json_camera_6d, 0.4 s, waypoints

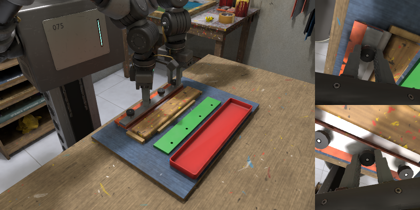R -36 -17 779, 1 81 59, -3 59 -81, 25. L 60 -87 872, 2 81 59, 85 30 -44, 23. Camera 507, -2 -81 -59
{"right": {"position": [-0.036, -0.017, 0.779], "rotation": [1.000, 0.007, -0.029, -0.027, 0.589, -0.808], "gripper": 0.025}, "left": {"position": [0.060, -0.087, 0.872], "rotation": [0.531, -0.507, 0.679, 0.847, 0.301, -0.438], "gripper": 0.023}}

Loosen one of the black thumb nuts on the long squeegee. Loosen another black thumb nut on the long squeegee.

{"right": {"position": [-0.035, -0.017, 0.779], "rotation": [0.858, -0.317, 0.403, 0.513, 0.502, -0.697], "gripper": 0.040}, "left": {"position": [0.061, -0.087, 0.871], "rotation": [-0.006, -0.590, 0.807, 1.000, -0.019, -0.006], "gripper": 0.034}}
